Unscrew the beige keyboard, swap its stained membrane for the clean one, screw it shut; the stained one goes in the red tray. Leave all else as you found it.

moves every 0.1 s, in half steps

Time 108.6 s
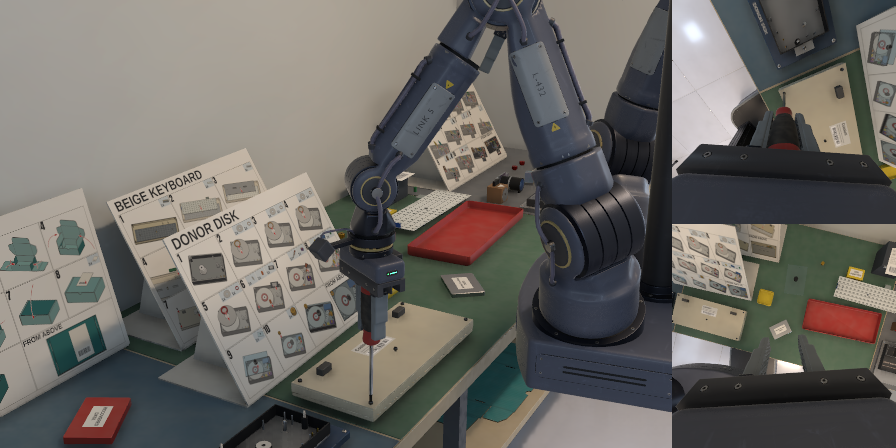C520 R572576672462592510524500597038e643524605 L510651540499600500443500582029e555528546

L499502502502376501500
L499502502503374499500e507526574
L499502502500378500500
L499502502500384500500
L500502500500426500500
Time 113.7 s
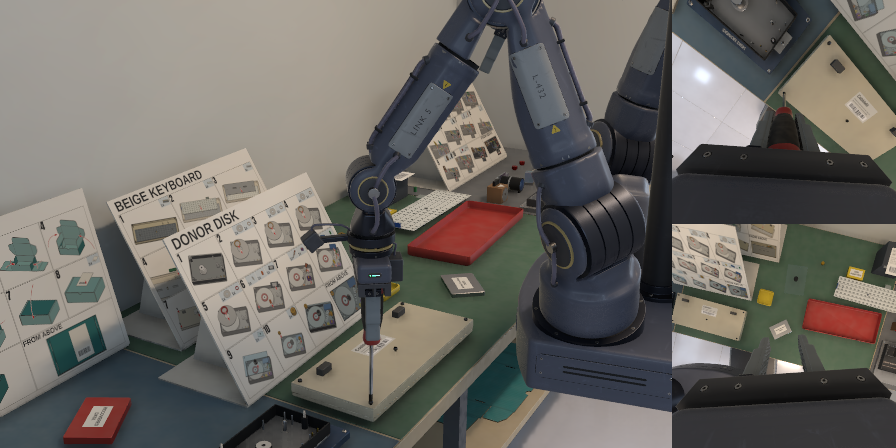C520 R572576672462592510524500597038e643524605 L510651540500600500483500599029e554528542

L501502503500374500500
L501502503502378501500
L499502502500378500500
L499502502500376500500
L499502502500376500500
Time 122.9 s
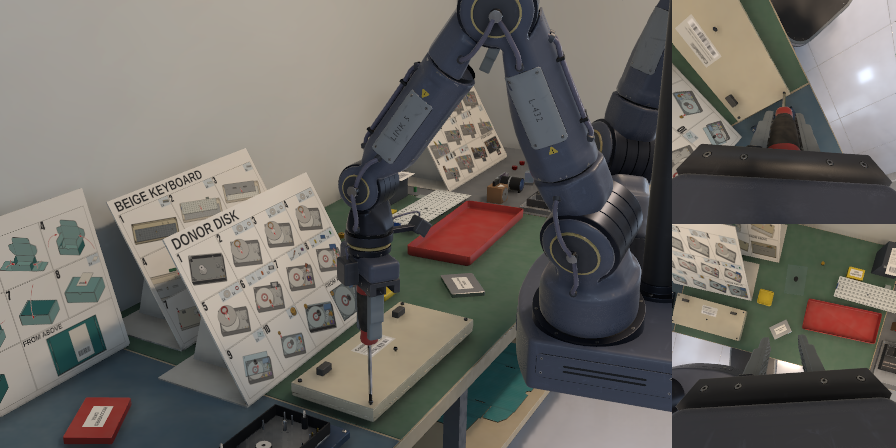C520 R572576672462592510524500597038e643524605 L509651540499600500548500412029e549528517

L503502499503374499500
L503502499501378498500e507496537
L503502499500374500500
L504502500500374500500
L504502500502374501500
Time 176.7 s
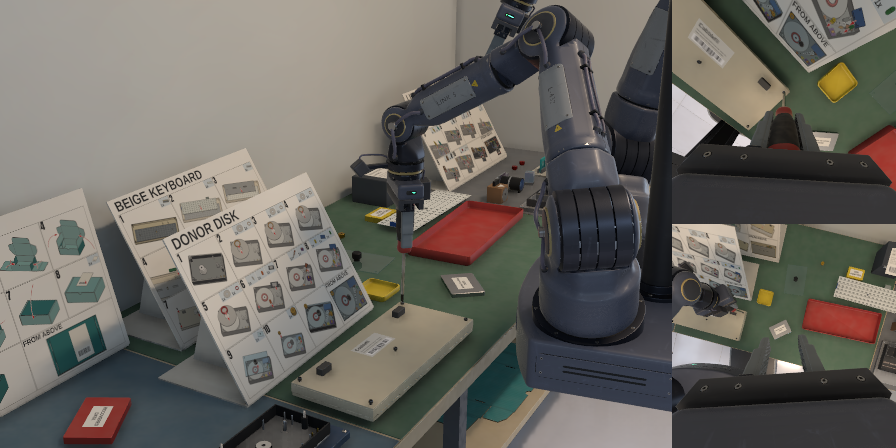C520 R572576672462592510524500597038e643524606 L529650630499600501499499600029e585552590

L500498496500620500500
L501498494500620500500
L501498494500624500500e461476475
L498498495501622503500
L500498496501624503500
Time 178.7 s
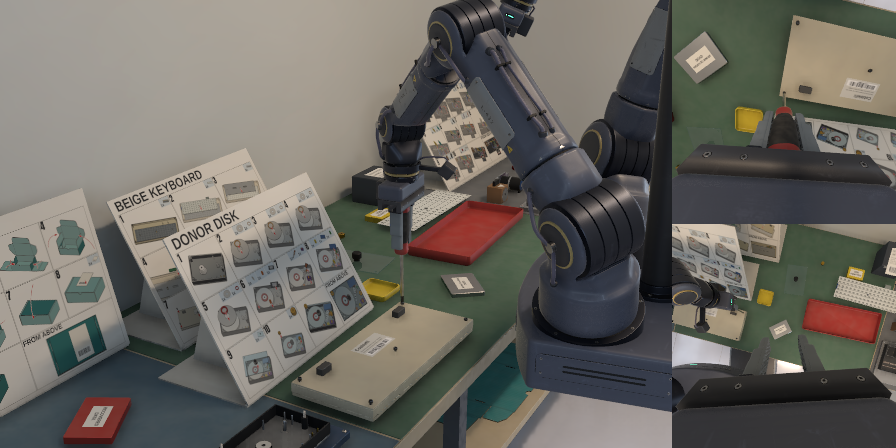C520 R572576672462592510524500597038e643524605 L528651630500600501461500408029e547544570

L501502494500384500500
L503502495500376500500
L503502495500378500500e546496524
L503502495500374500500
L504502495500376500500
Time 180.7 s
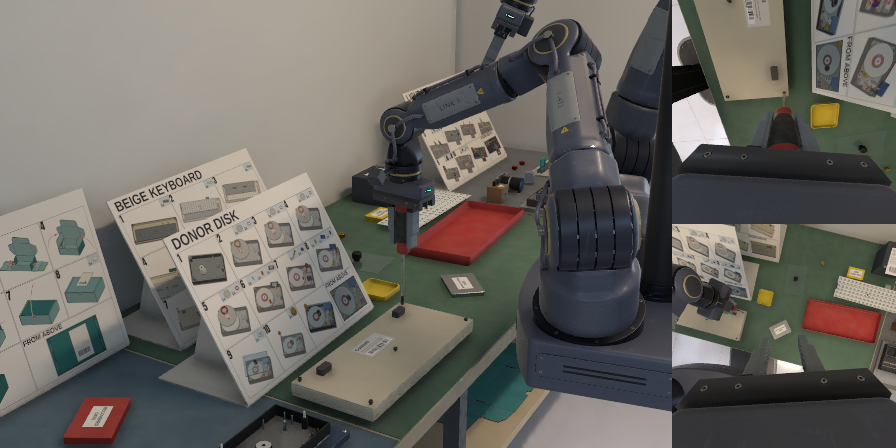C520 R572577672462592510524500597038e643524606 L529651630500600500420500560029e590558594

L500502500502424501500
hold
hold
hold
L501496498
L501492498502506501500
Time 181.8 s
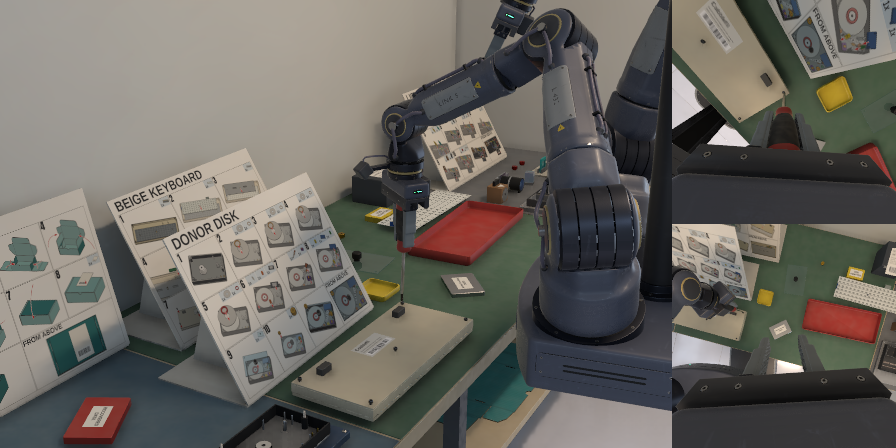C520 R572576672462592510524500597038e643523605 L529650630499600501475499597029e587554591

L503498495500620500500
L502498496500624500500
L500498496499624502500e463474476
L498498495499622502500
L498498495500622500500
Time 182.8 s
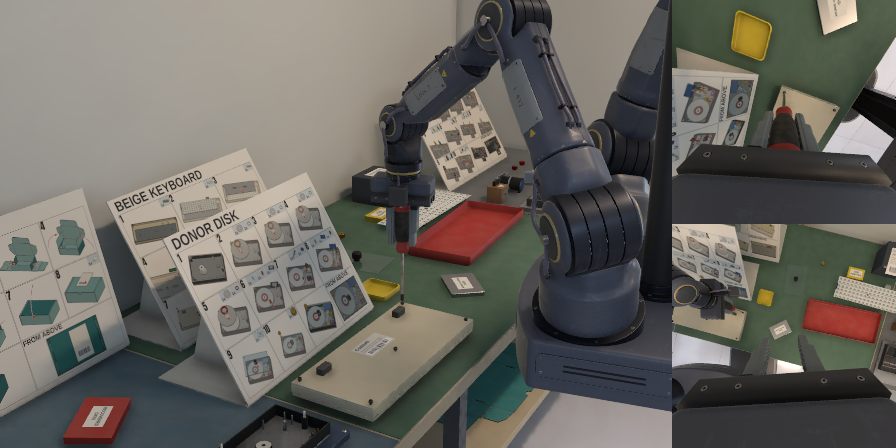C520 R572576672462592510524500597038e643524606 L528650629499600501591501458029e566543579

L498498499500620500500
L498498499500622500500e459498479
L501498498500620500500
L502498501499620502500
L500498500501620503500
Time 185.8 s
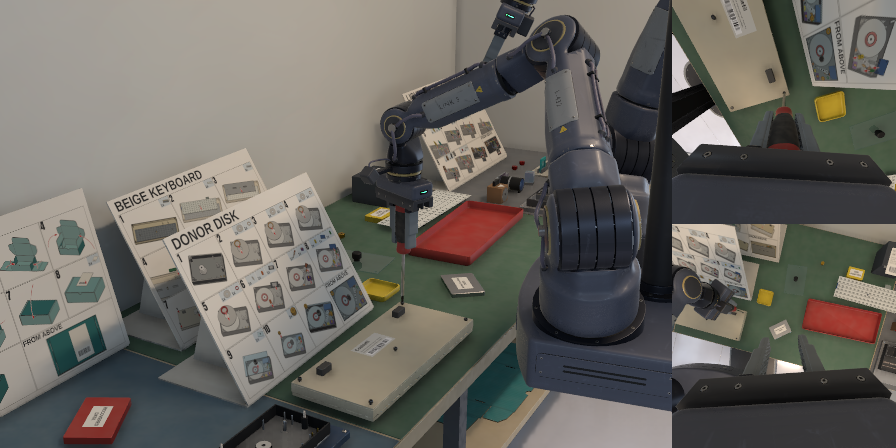C520 R572576672462592510524500597038e643524606 L529650630500600501435500576029e589556593

L499502502502386501500
L500502500502424501500e518524513
hold
hold
hold
L501496498
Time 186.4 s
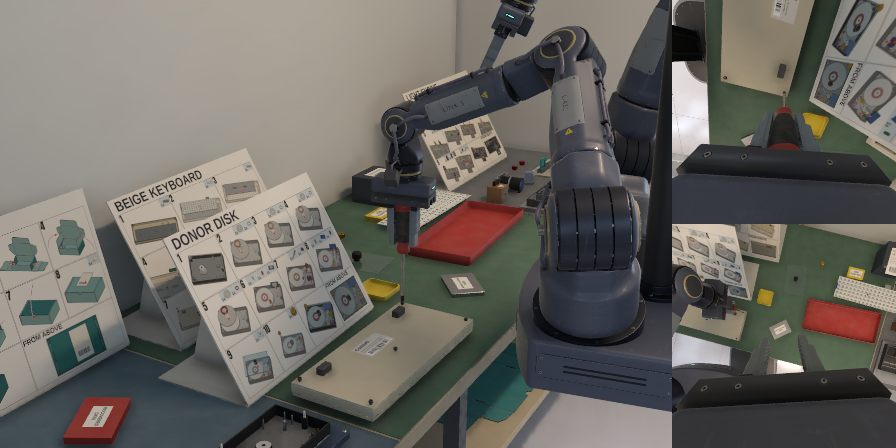C520 R572576672462592510524500597038e643524606 L529650630500600500409500541029e592561596

L501492498500506500500
L501490498500548500500
L502494496500594500500e481472484
L503496495502618501500
L503498495500622500500e474468479
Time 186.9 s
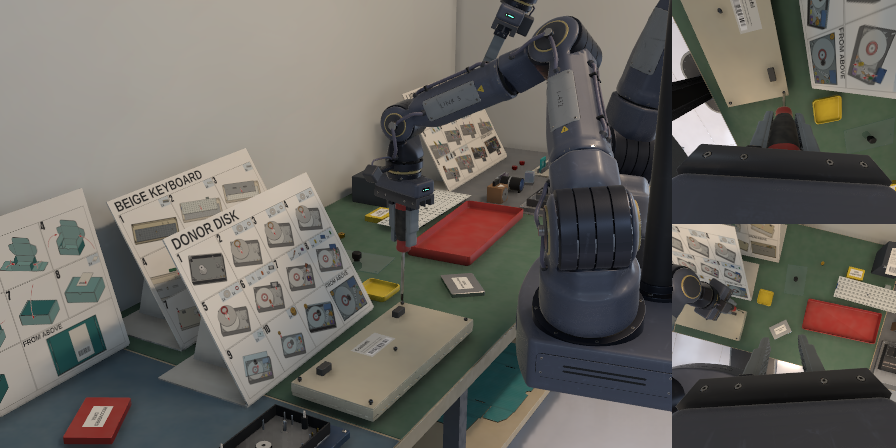C520 R572576672462592510524500597038e643524605 L529649630500600501446499584029e589556593

L503498495499622502500
L502498496499624502500
L502498496500622500500e466472478
L501498494500620500500
L499498493500622500500
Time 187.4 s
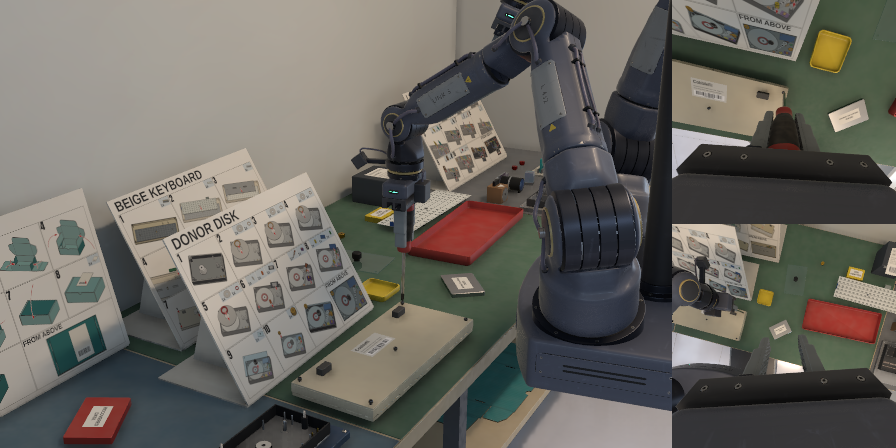C520 R572576672462592510524500597038e643523606 L529650629500600501552500585029e580548587

L498498495499620502500e461480475
L497498496499622502500
L499498497500622500500e460486477
L499496497500624500500
L499498497500622500500
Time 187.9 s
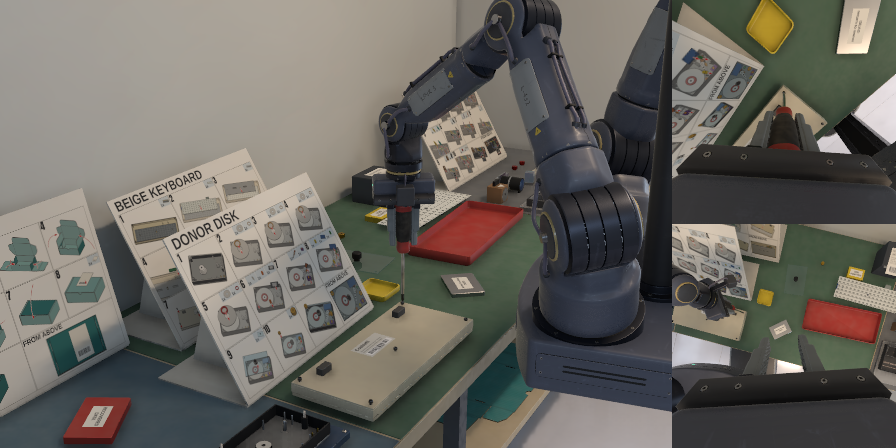C520 R572576672462592510524500597038e643524606 L529650629500600500600500491029e569544580

L497498496502622501500
L499498497502622501500e459494479
L500498500499622502500
L499498502499620502500
L498498499500618500500
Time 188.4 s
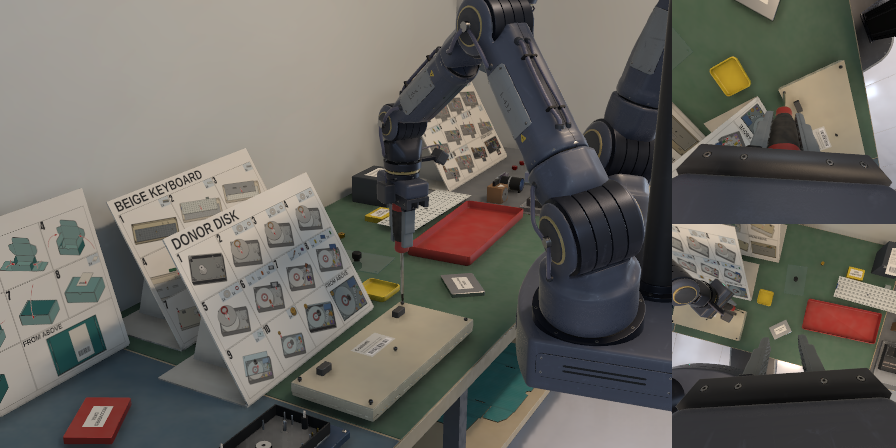C520 R572576672462592510524500597038e643524606 L528650630500600500535500406029e557543574

L501498498500620500500e459504479
L503498499502622501500
L504498502502612501500
L500504500500572500500
L501508498500520500500
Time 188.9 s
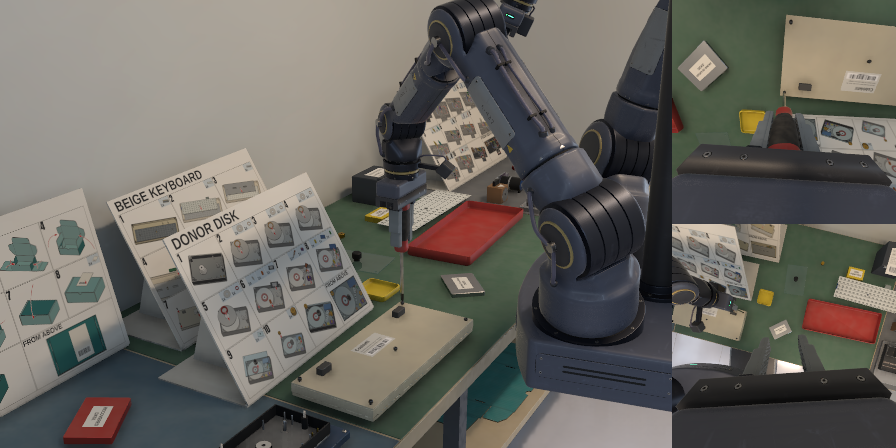C520 R572576672462592510524500597038e643524605 L528650630500600501442501418029e546544569

L502508496500456500500e520498514
L502504496500404500500e539492521
L503502495500382500500
L503502495500376500500
L503502495500378500500
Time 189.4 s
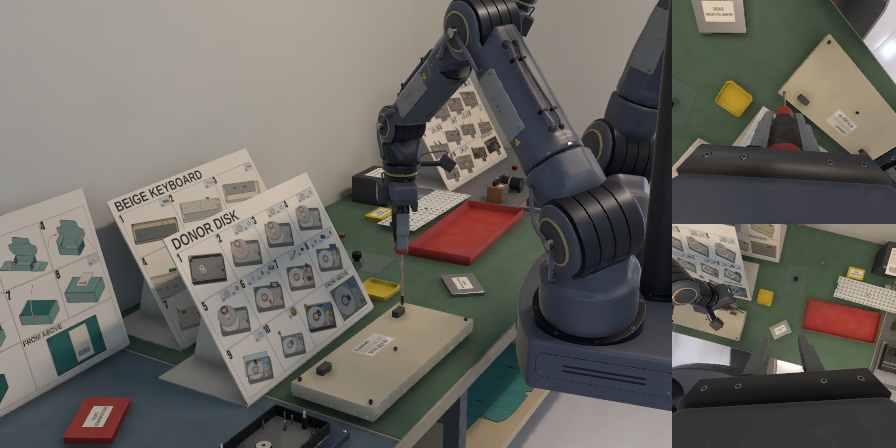C520 R572576672462592510524500597038e643523606 L528650629500600501515501401029e554543573

L504502495500376500500e550500526
L504502495500374500500
L504502495500374500500
L504502497501376498500e547508527
L505502498501374498500
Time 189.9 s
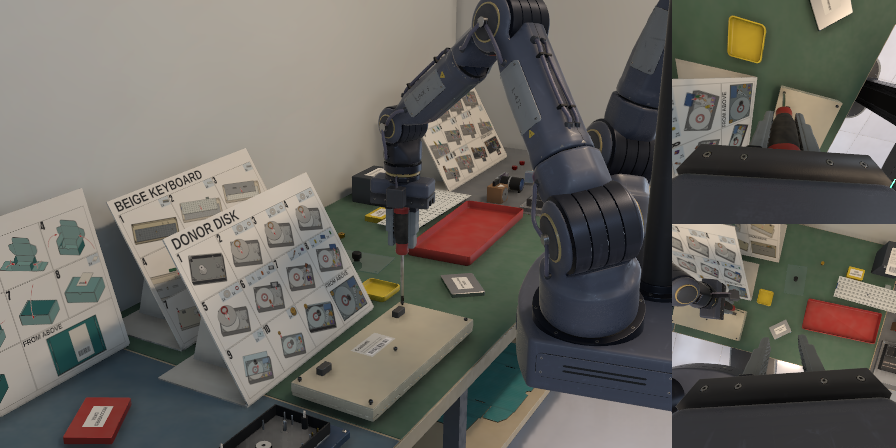C520 R572576672462592510524500597038e643523606 L528650629500600501595500470029e566543579

L505502498500374500500
L504502500500376500500
L504502500501376498500e547522527
L504502500501376498500
L504502502500376500500
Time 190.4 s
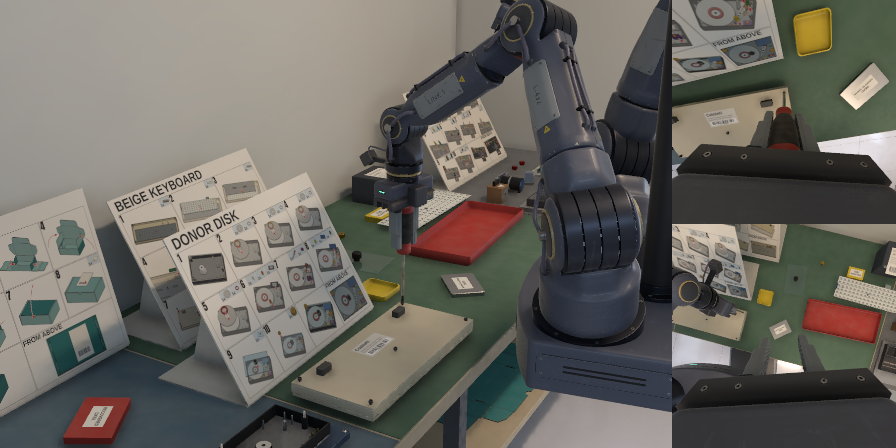C520 R572576672462592510524500597038e643524606 L529650629500600501568500574029e578548586

L502502501500376500500e542528528
L502502501502376501500
L502502501502378501500
L499502502501378498500e535534525
L497502501501378498500
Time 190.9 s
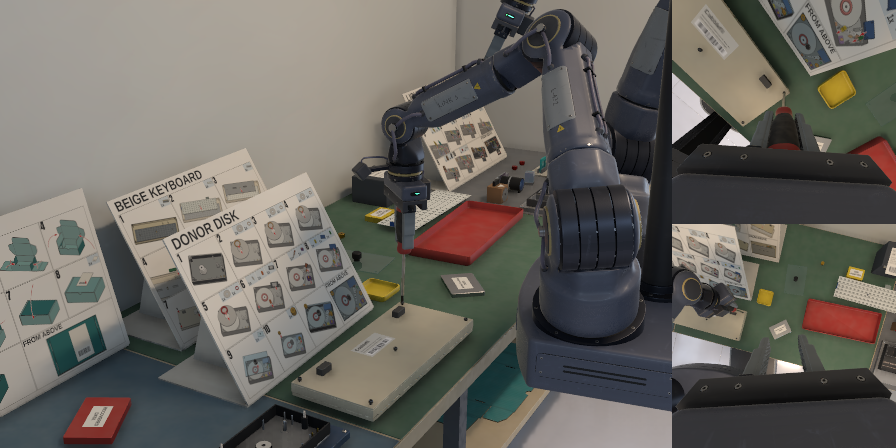C520 R572576672462592510524500597038e643523606 L529650630500600501475499597029e587555592

L499502502500374500500
L500502500502382501500e529534518
L498502499502424501500
L499502497502468501500
hold
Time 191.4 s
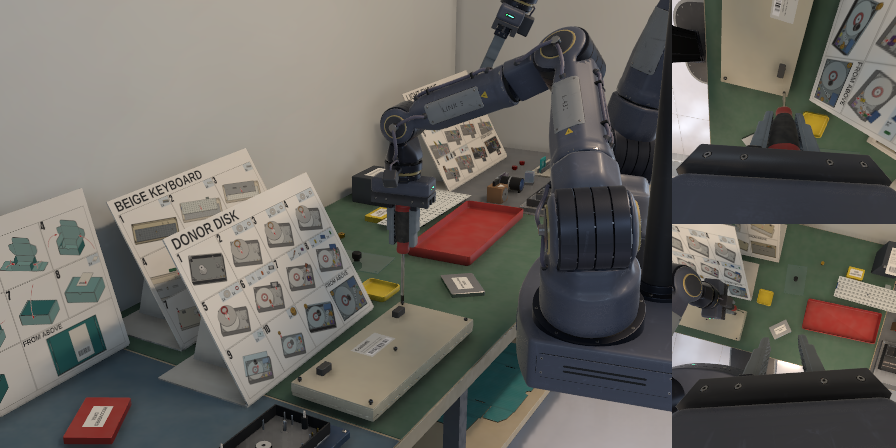C520 R572576672462592510524500597038e643524606 L529650630500600501409500541029e592561596

L501502498
L500500500
L500488500
L503476499500508500500
L506472496500548500500
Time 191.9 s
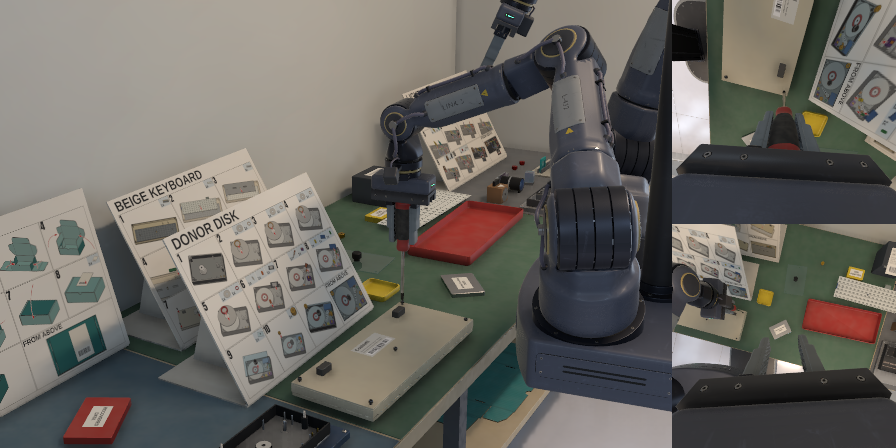C520 R572576672462592510524500597038e643524606 L529649630500600501409500541029e593560595

L510476493502590501500e493464477
L514486489501612503500e492462474
L518494484499618502500e489462473
L521498483499618502500e485460471
L522498482500618500500e482460467
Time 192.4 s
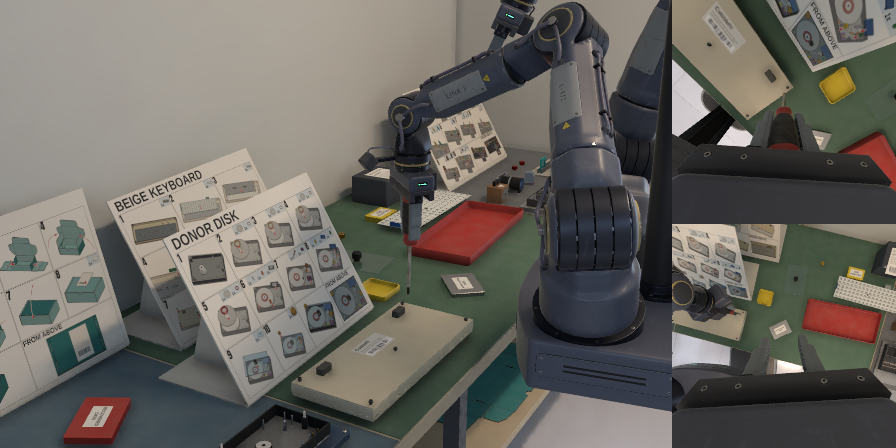C520 R572576672462592510524500597038e643524606 L533646628499600501484499599029e590550588

L524498478500616500500e481462465
L526498477499618502500
L526498477499616502500
L526498477499616502500
L527498475500616500500e475468464
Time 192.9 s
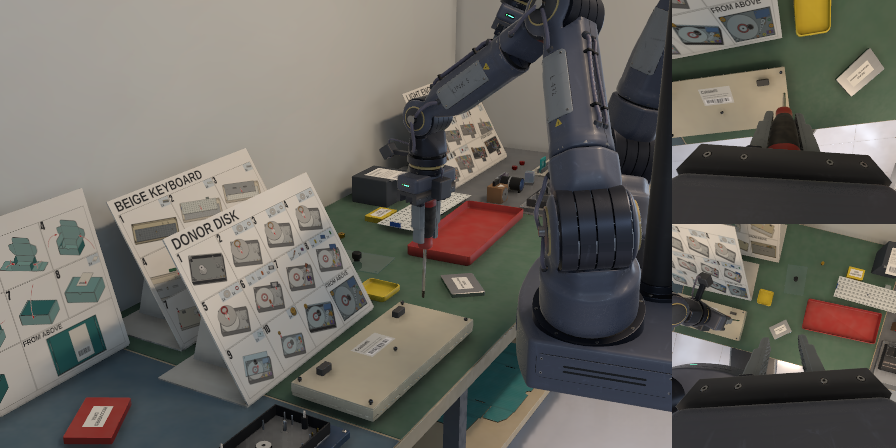C520 R572576672462592510524500597038e643524606 L539646623499600501579500561029e584540578

L529498476500616500500
L529500476499616502500
L528500478499616502500
L527498480499616502500
L527498480500616500500e471484467
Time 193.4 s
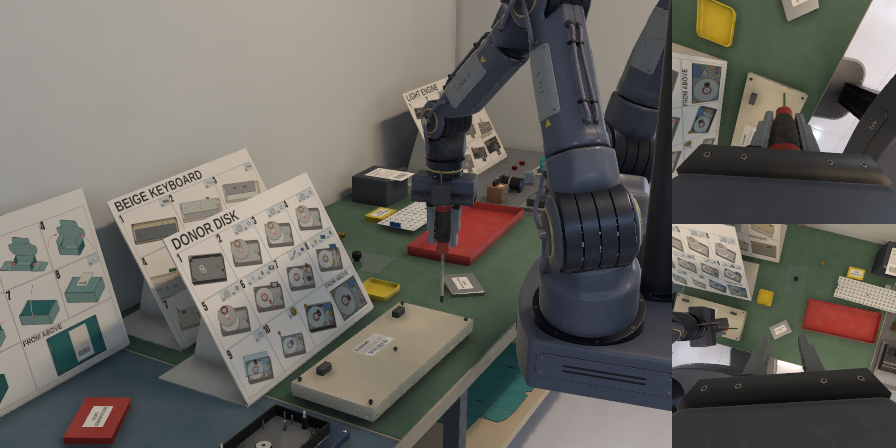C520 R572576672462592510524500597038e643523606 L547646617499600501591501459029e576533568

L525498481500616500500
L525498481499616502500
L523498484499614502500
L522498486500618500500e467496476
L519498489500616500500
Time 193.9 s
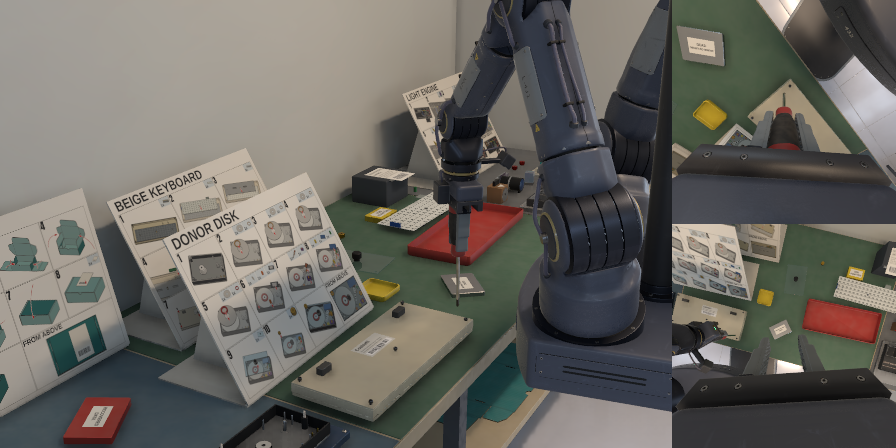C520 R572576672462592510524500597038e643524606 L553646613500600501508501400029e567530560

L519500489499618502500
L515500492499616502500
L511502494500606500500
L506504496500570500500
L504506497e494502504
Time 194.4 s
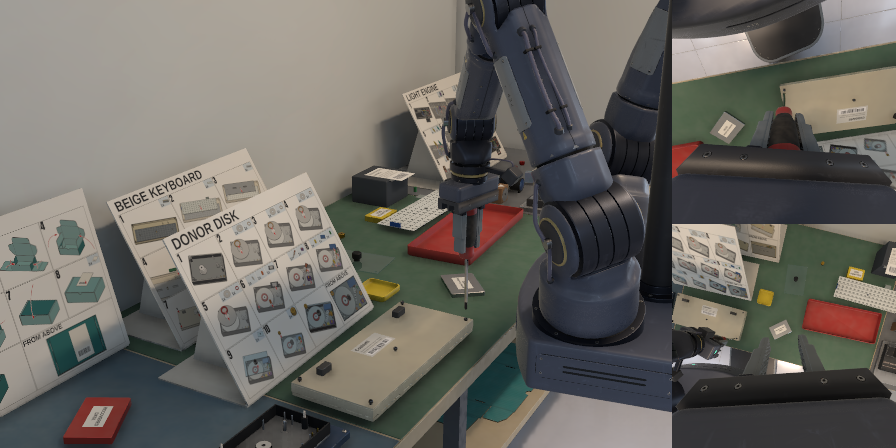C520 R572576672462592510524500597038e643524606 L556646612499600501424500435029e558531557

Le505500504
L503500499500500500500
L499498497
hold
hold
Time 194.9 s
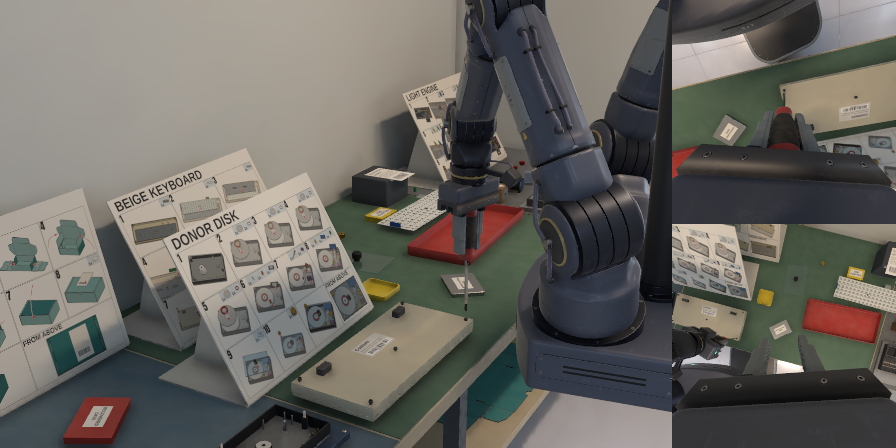C520 R572576672462592510524500597038e643524606 L556647612499600501423500437029e558532557

hold
L502508496
L503518495
L502520496498500499500
L501512498
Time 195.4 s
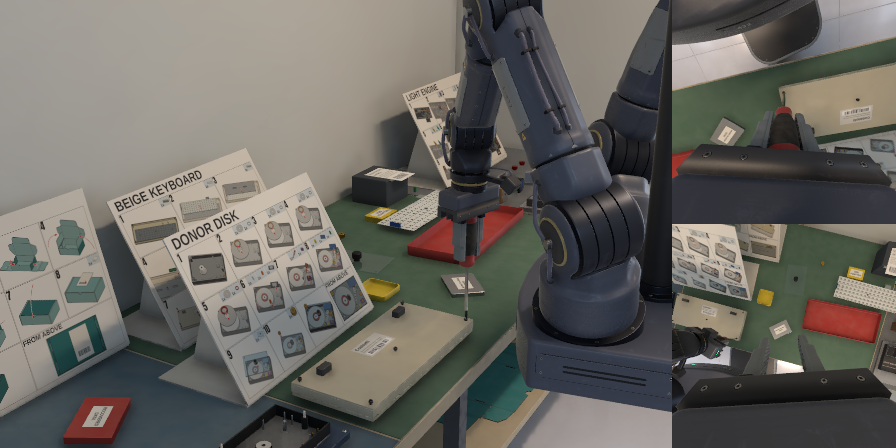C520 R572576672462592510524500597038e643524606 L556650611500600500423500436029e557533559

L501508498
L502506496500490500500
L503506495500450500500
L501504494500406500500e539494516
L501504494499382497500
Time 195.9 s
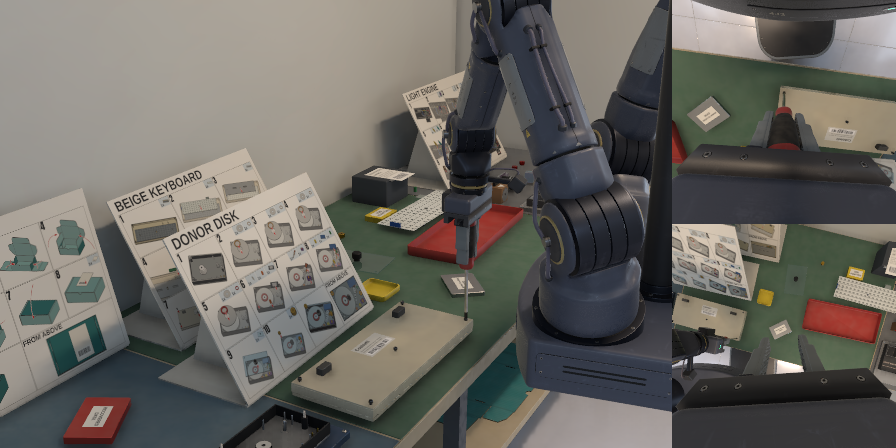C520 R572576672462592510524500597038e643524606 L556651611500600501458501409029e561532561

L503504495499376497500e552496520
L503504495498376499500
L505504494498376499500
L505504494498378499500
L505504494498378499500e556506522
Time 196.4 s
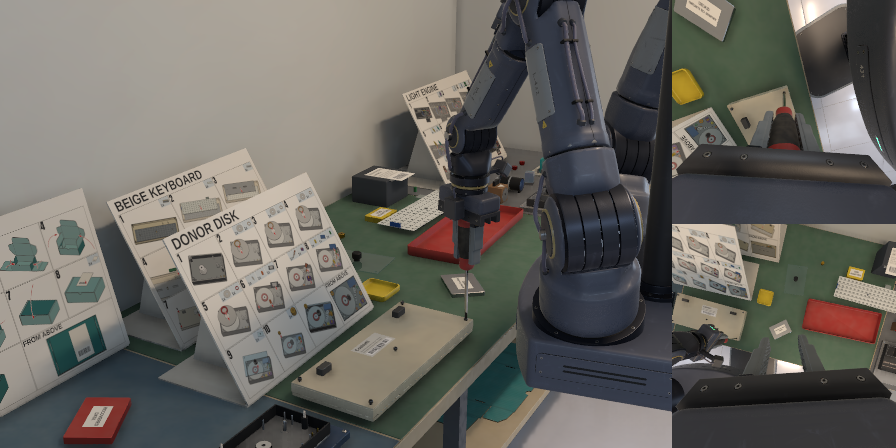C520 R572576672462592510524500597038e643523606 L556651610500600501565501424029e574531565

L506504496499378497500e558508523
L506504496498378499500
L506504496498376499500
L506504496501376498500
L505504498501374498500e560520524
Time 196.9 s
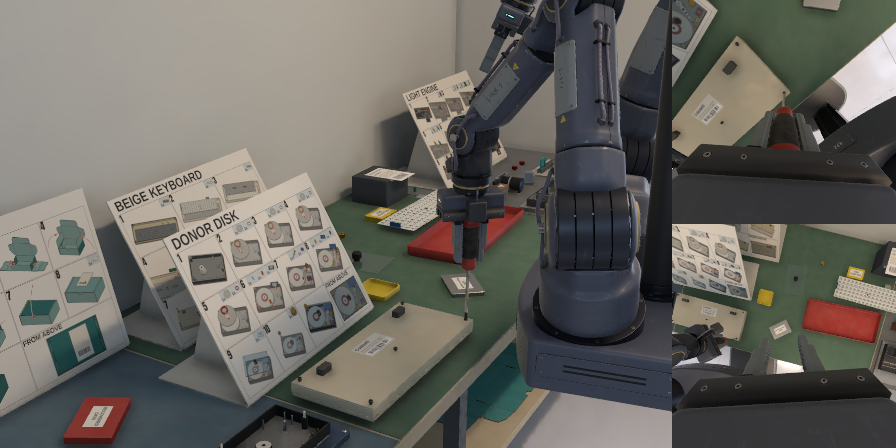C520 R572576672462592510524500597038e643523606 L557651610500600501597500525029e589533569

L506504501499378497500
L506504501498378499500
L504504500500378500500e557532525
L504504500501376498500
L502504501501376498500
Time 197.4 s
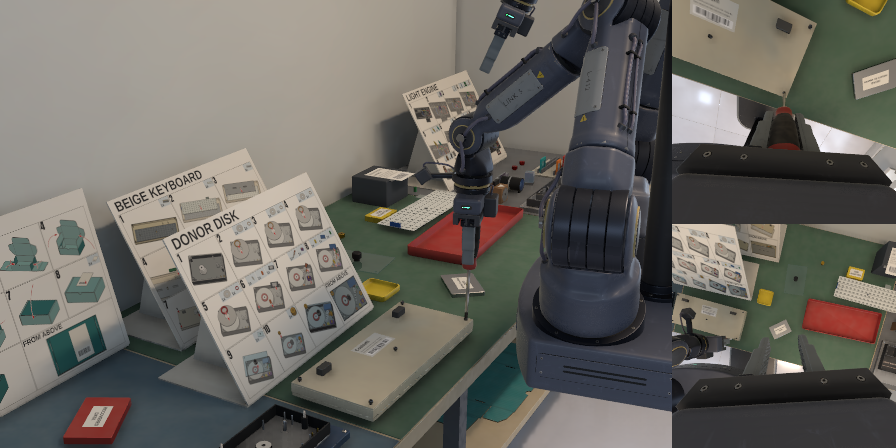C520 R572576672462592510524500597038e643524606 L557651611500600500521500598029e604540575

L502504501500378500500
L502504501500374500500e534530518
L500504500500376500500e516518512
L500504500501384498500e505510509
L501504498501426498500
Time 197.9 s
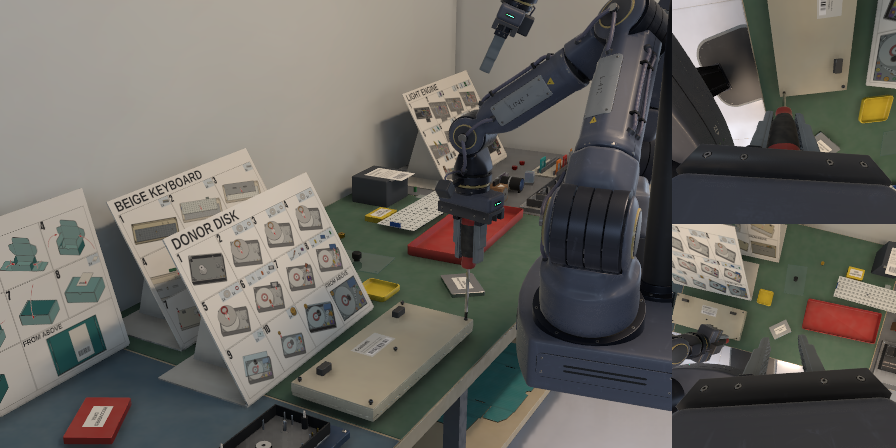C520 R572576672462592510524500597038e643523606 L557651612500600500429499571029e611546578

L501504498
hold
hold
L501498498e492492494
L501492498500508500500e480480486
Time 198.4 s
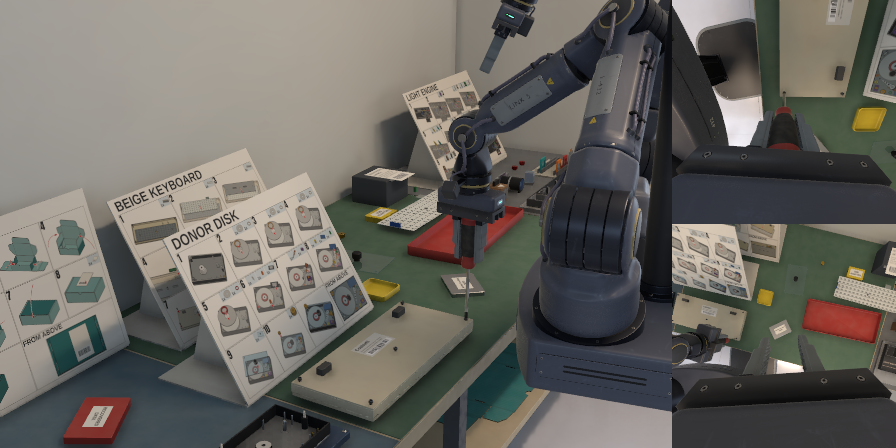C520 R572576672462592510524500597038e643524606 L557651612500600500421500562029e611546578

L502490496500548500500e462466478
L504492497500594500500
L502496496500616500500
L502498496500622500500
L501500494500624500500
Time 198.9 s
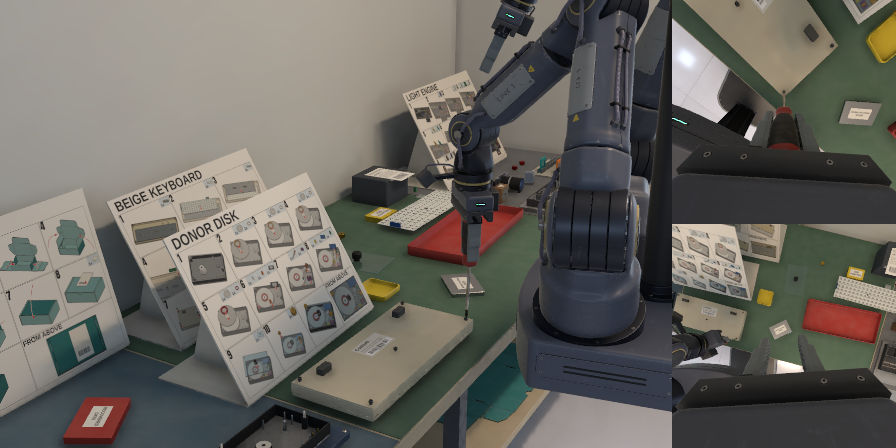C520 R572576672462592510524500597038e643524606 L557650611500600500500500600029e598537572

L501498494500622500500e450478479
L501498494500622500500
L500498496500622500500
L498498495500622500500
L497500496500620500500
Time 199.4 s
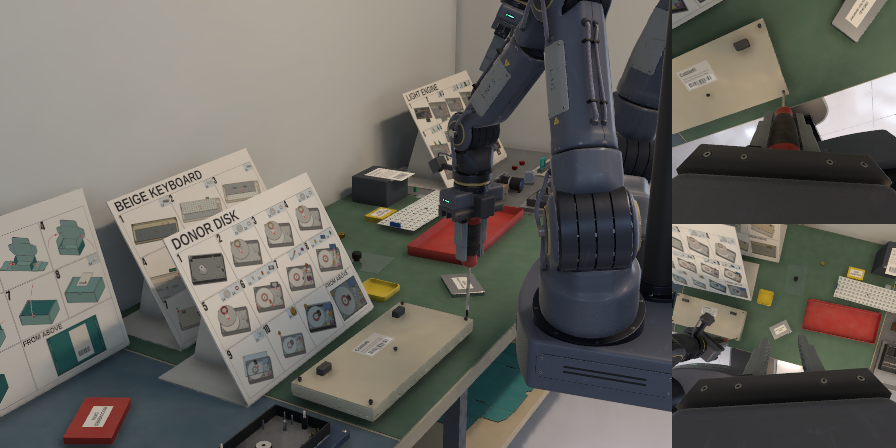C520 R572576672462592510524500597038e643524606 L557650610500600500590500543029e583532566

L497500496500620500500e452492484
L499498497500620500500
L499498497500622500500
L498498499502622501500
L498498499502622501500
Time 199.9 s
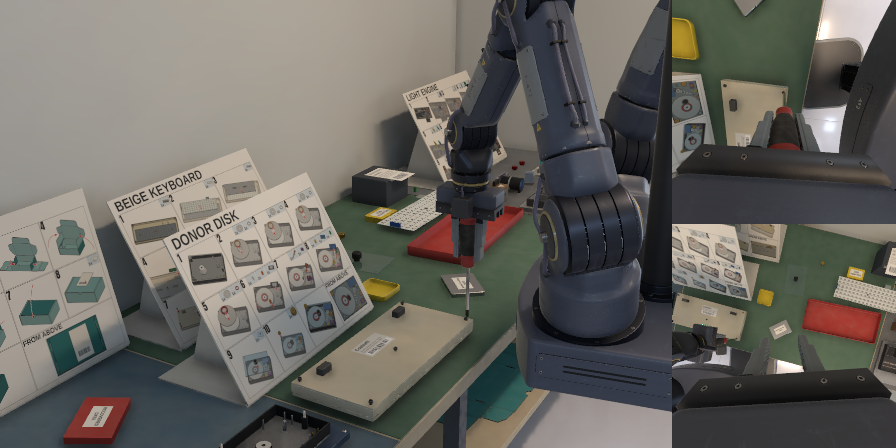C520 R572576672462592510524500597038e643524606 L556650610500600501578500437029e569531562

L498498499500622500500e453504487
L498500499500620500500
L500500500500620500500
L500498500500622500500
L499498502502622501500
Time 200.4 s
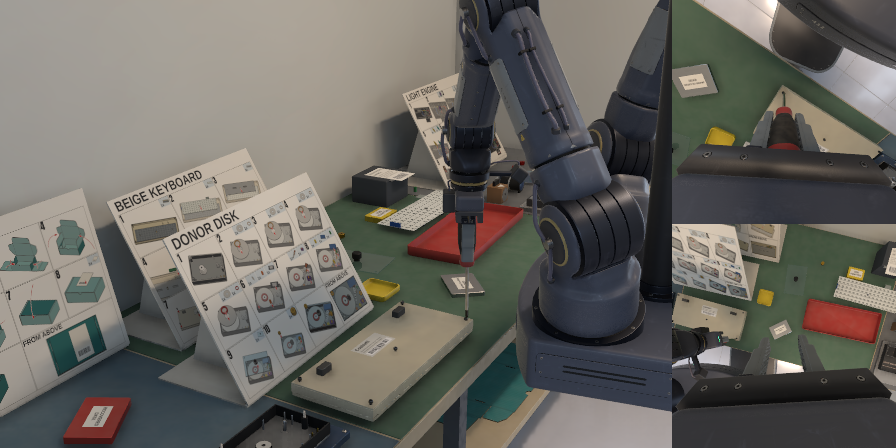C520 R572576672462592510524500597038e643524606 L556650611500600500477500403029e556533559

L502500501502620501500e460512490
L504500500500612500500
L503504499500572500500
L500508500500518500500
L501508498500454500500
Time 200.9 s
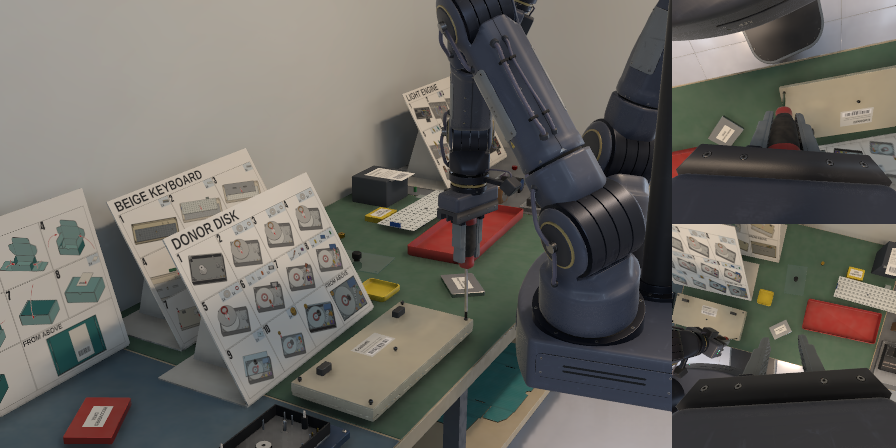C520 R572576672462592510524500597038e643523606 L556651612500600500427500432029e548536557

L503504495500404500500
L501502494500382500500e548486511
L503502495500378500500
L503502495498376499500
L503502493501376498500
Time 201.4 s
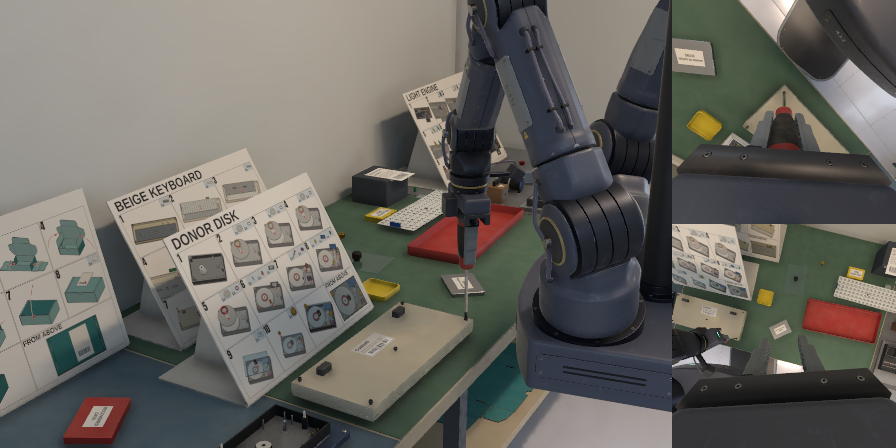C520 R572576672462592510524500597038e643524606 L556651611500600500525501403029e559533560

L503502493501376498500e554492517
L504502495498376499500
L506502496498376499500
L506502496498376499500
L506502496501376498500
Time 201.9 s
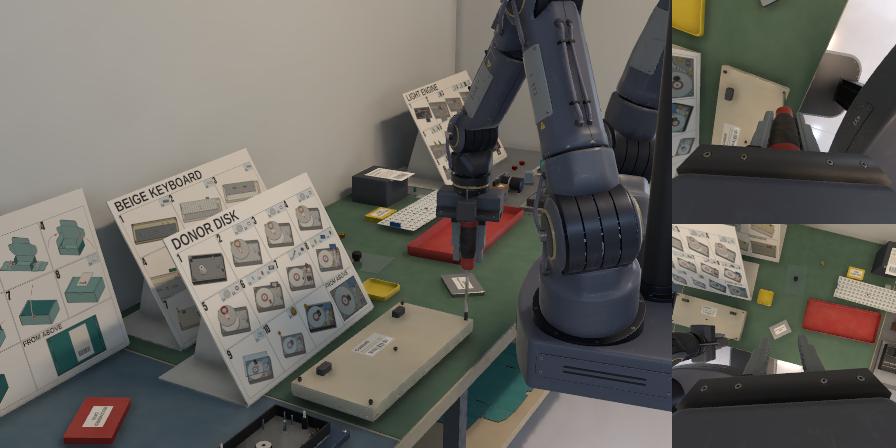C520 R572576672462592510524500597038e643524606 L556651610500600500598501480029e573531564

L506502496501374498500
L505502498501378498500e559508521
L504502500499374497500
L504502500499374497500
L504502500500374500500
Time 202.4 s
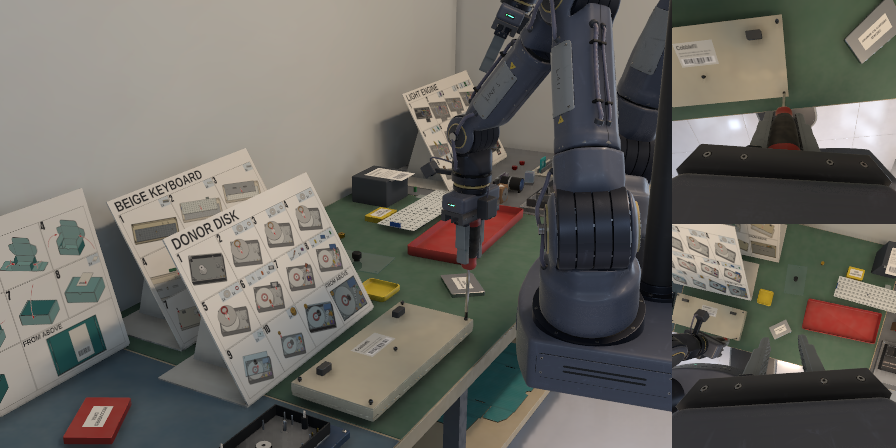C520 R572576672462592510524500597038e643524606 L557651611500600500561500579029e587533569

L504502500500374500500
L504502502500374500500e561526526
L502502501501378498500
L502502501501374498500
L500502500500376500500e554536525
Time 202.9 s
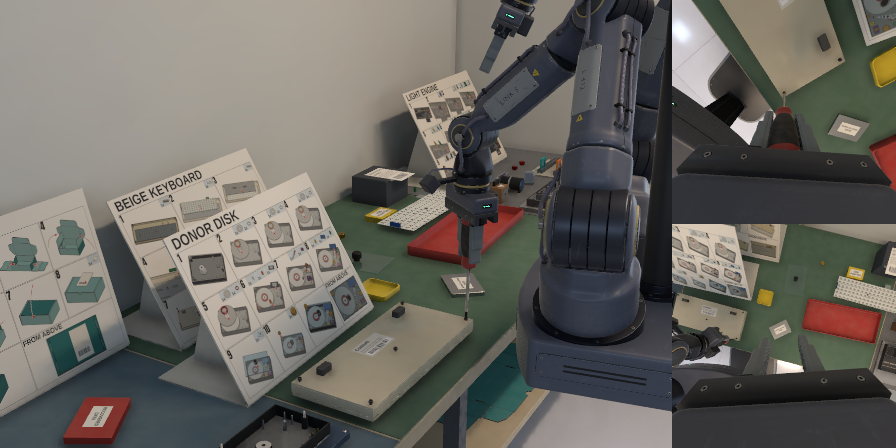C520 R572576672462592510524500597038e643523606 L557651611500600500466500594029e601539574

L500502500500382500500
L500502500500426500500
L501502498500468500500
hold
hold
L501496498
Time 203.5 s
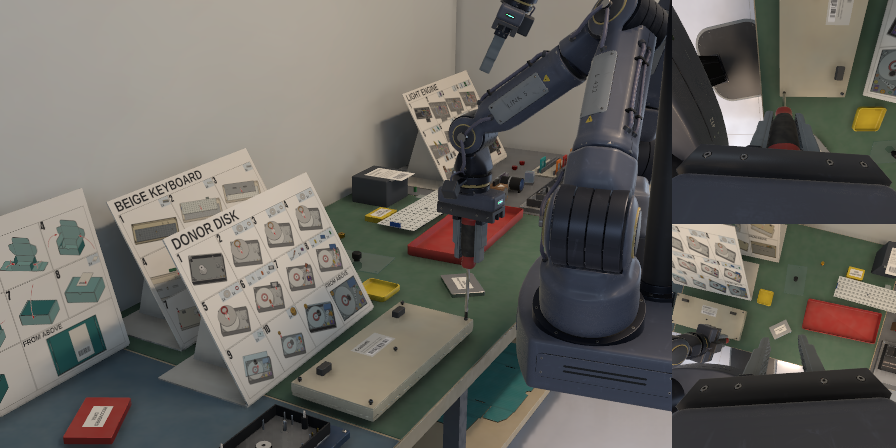C520 R572576672462592510524500597038e643524606 L557651612500600500421500561029e608544577

L501490498500508500500
L502490496500548500500e467474480
L502494496500594500500
L500498496500616500500
L502498496500622500500
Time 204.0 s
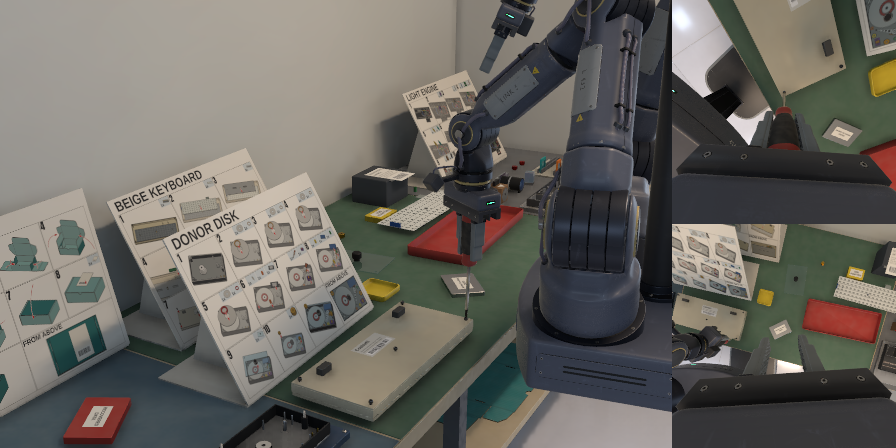C520 R572576672462592510524500597038e643524606 L557650611500600500467500594029e600537573

L503498495500622500500
L501498494500622500500
L500498496500620500500
L500498496500622500500e447486482
L498498495500622500500
